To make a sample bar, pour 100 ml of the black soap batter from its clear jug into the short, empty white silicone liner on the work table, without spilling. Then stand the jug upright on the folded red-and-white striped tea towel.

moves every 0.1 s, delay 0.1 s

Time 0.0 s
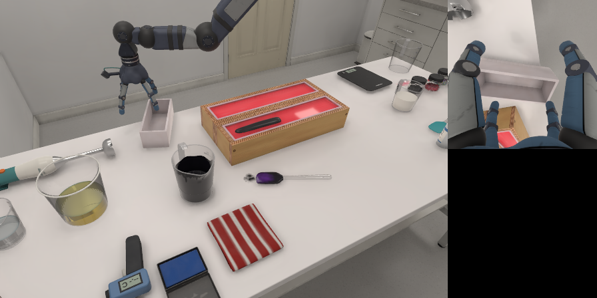C541 R418644491500600500554500584150t500414647i586500647m500586647r414500647e485587497

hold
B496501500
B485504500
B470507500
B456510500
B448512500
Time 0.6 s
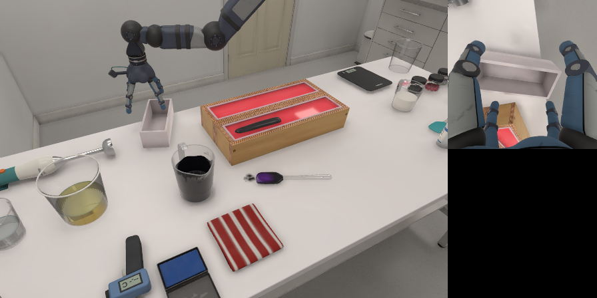C541 R427644493500600500554500584150t500414647i586500647m500586647r414500647e492587498

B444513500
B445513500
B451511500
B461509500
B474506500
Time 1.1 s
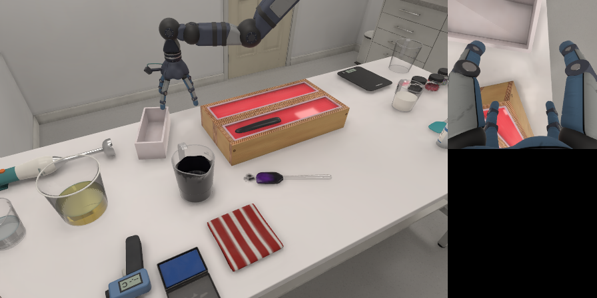C541 R456645500500600500554500584150t500414647i586500647m500586647r414500647e520587505

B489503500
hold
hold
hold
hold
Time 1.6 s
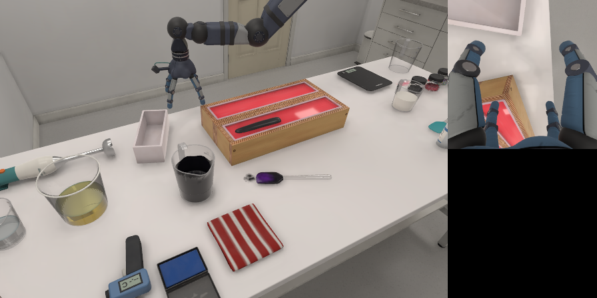C541 R460644501499600500554500584150t500414647i586500647m500586647r414500647e527587506

hold
R500500499500499500500
R498500496500494501500
R494499490501485503500
R489498482502473506500
R486496473503461508500
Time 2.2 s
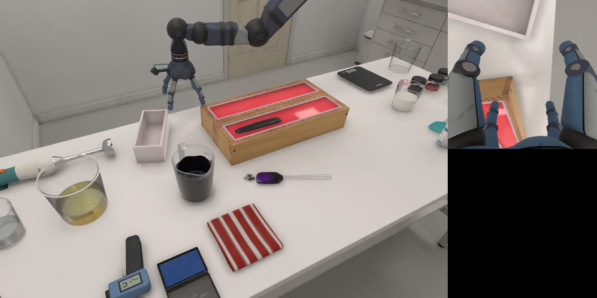C541 R458644498496600501540501592150t500414647i586500647m500586647r414500647e527587505

R485495463504451510500
R485494452504442512500
R489493442505435513500
R495493433506430514500
R503493426506427515500
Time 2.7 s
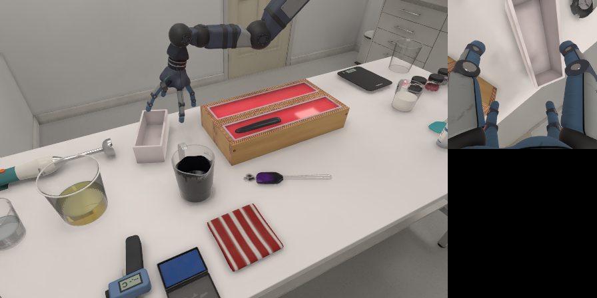C541 R452640473476597495440490580150t500414647i586500647m500586647r414500647e528587499

R513492423505426516500
R523492425504428516500
R532493431503432516500
R538494440502438515500
R539495451501446514500
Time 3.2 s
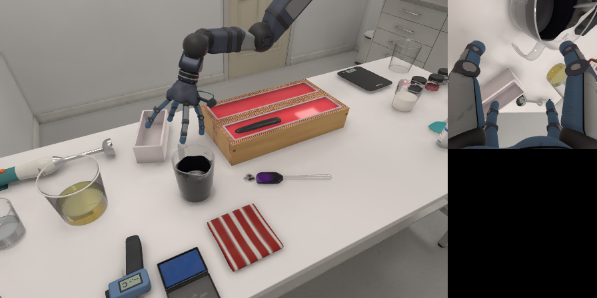C541 R463636433473590467416461462150t500414647i586500647m500586647r414500647e529585490

R536496462500455511500
R530497473500465508500
R520498483499477505500
R510499492499489502500
hold
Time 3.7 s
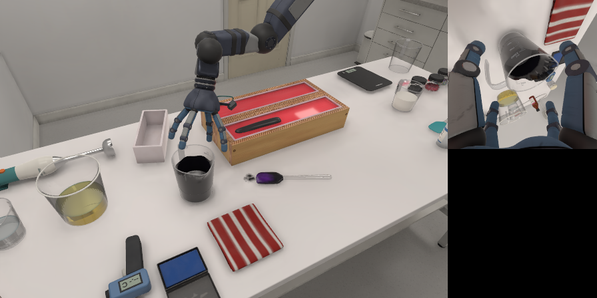C541 R480634417485587452465450421150t500414647i586500647m500586647r414500647e530585486

R500500500500500500500
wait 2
R499503498
R499506496
R498511491500501500500
R496516486500503500500
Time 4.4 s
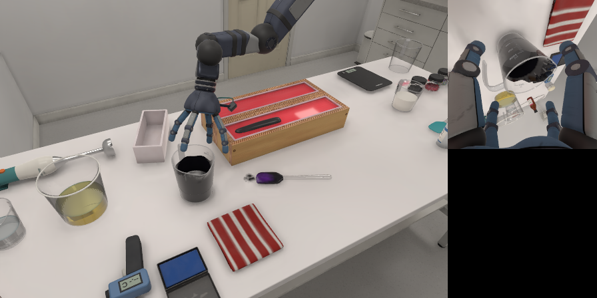C541 R480635416485587452466450420150t500414647i586500647m500586647r414500647e531585485

R495522483
R494526484500502500500
R494525486
R496520489
R497514493
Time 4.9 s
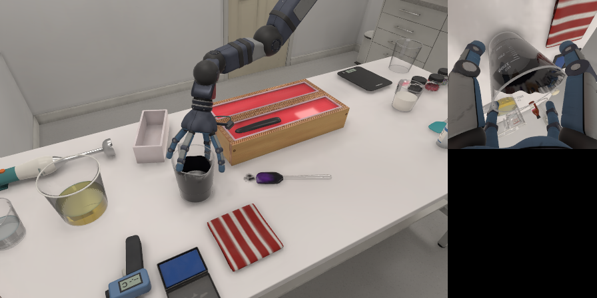C541 R477647408485587453463451421150t500414647i586500647m500586647r414500647e533585480

R498509496
R499504498
R500501499
hold
Rt500502500i498500500m500499500r502500500
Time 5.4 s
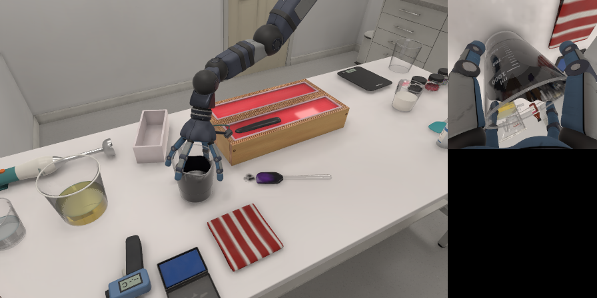C541 R476651405484587453463450421150t500414647i586500647m500586647r414500647e533583478

Rt500505500i495500500m500495500r505500500
Rt500508500i492500500m500492500r508500500
Rt500510500i491500500m500490500r509500500
Rt500510500i490500500m500490500r510500500
Rt500502500i490500499m500490499r510500499
Rt500494500i489500500m500502500r511500500
Ri489500500r511500500
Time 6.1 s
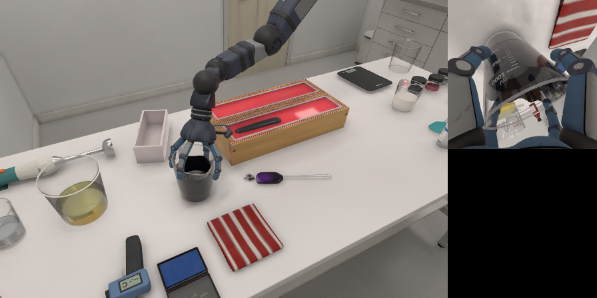C541 R476651405484587453463451421134t500423646i569500647m500573646r431500647e533583478

Ri489500500r511500500
Ri501500500r511500500
Rt500513501i490500500m500488502
Rt500528502i469500497m500465502r530500497
Rt500539500i449500489m500447496r547500489
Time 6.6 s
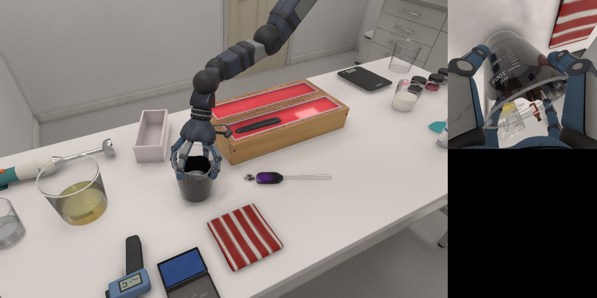C541 R476651405484587453463450421134t500423647i564500647m500573647r440500647e533583478

Rt500541499i445500486m501445493r552500485
Rm501448494
Rm501452495
hold
R500501500499500501500r552500485
hold
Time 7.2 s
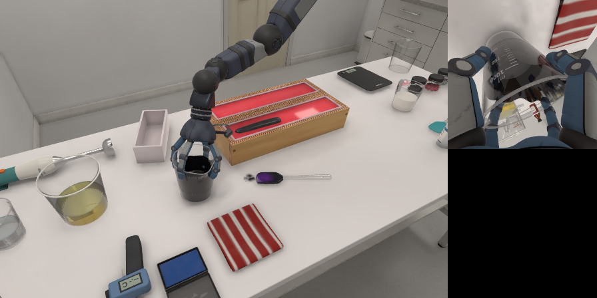C541 R476651405484587454463451421127t500424647i563499647m499567647r441499647e533583478

hold
R500498500
R500494500
R499487499
R497480500500499501500
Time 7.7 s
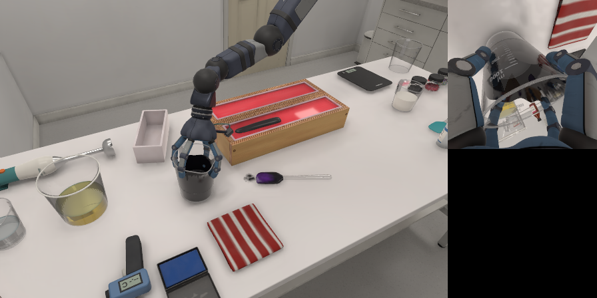C541 R476650406484587453463451421126t500424647i563498647m499566647r441499647e533584478

R493473503502498501500
R487470506504496502500r552499485
R477468510507493505500
R471470515509491506500
R467474518510490507500
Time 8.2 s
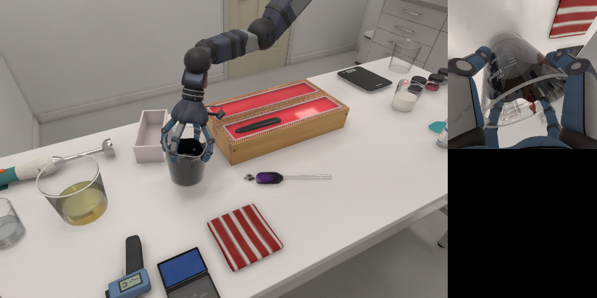C541 R469635409482589459472455415125t500425647i563498647m499565647r441499647e528579478

R466479522511489509500m502456496r552498485
R467484524511489510500
R467488526511489510500
R468492528511489510500
R469495529510489511500
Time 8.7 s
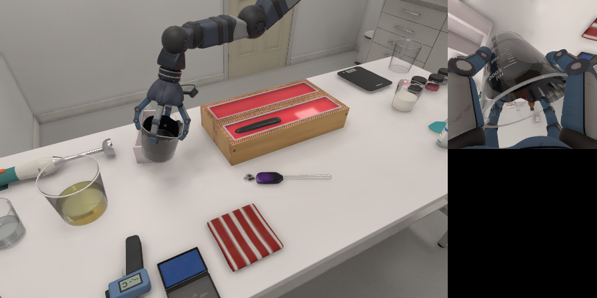C541 R451626422474593472497471404123t500425647i563498647m499564647r441499647e520570478

R470498531509489512500i445502485m502458496r552497484
R471500533509489513500
R472501536508489514500
R472502537507489514500
R473503539507489514500i445501485r552495484
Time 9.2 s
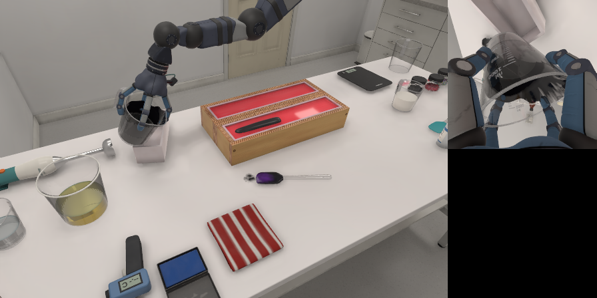C541 R434627440459589479523488404122t500425647i563498647m499563647r441499647e520573481

R474503539507489514500
R477504540506490513500
R478504538504491513500
R482504534503492512500
R486503529502492510500
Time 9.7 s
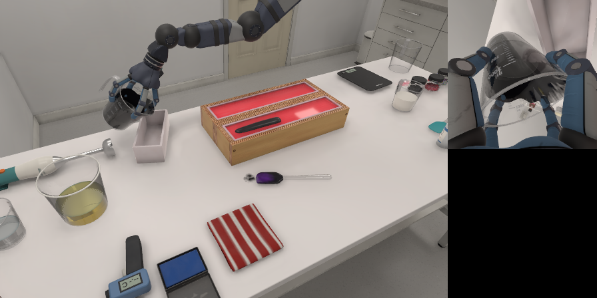C541 R421629461443579477543505410122t500425647i563497647m499563647r441499647e520578493

R489503523502494508500
R491502519501496506500r552494484
R494501512501497504500
R496500508501498503500
R498499503
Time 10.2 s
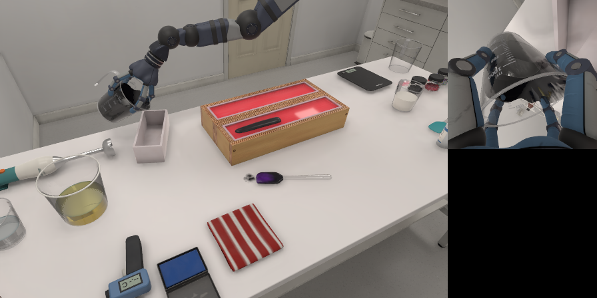C541 R416630471437573474550512414122t500425647i563498647m499563647r441498647e520579501

R499499502500500501500
Rm503459496r552493484
R500499500
hold
hold
